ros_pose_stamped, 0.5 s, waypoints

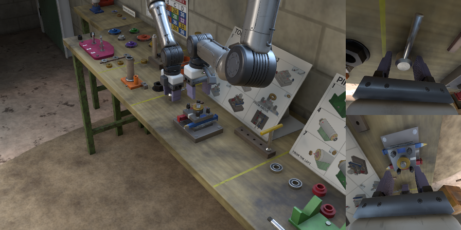R 10 1 155, 0 0 -100, -100 8 0, 51. L 53 229 22, -1 0 -100, -5 -100 0, 52. Base. Camera -717 -904 818, 47 69 -55, 82 -57 -1
right_pose: {position: {x: 0.0097, y: 0.0008, z: 0.1553}, orientation: {x: 0.679, y: -0.734, z: 0.001, w: 0.002}}
right_gripper: {position: 0.0505}
left_pose: {position: {x: 0.0527, y: 0.2294, z: 0.0218}, orientation: {x: 1.000, y: -0.027, z: -0.004, w: 0.000}}
left_gripper: {position: 0.0519}
base: {forward: 0.0000, left: 0.0000, turn_left: 0.000}

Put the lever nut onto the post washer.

right_pose: {position: {x: 0.0097, y: 0.0009, z: 0.1553}, orientation: {x: 0.679, y: -0.734, z: 0.002, w: 0.001}}
left_pose: {position: {x: 0.0528, y: 0.2290, z: 0.0209}, orientation: {x: 1.000, y: -0.027, z: -0.004, w: 0.000}}
left_gripper: {position: 0.0119}
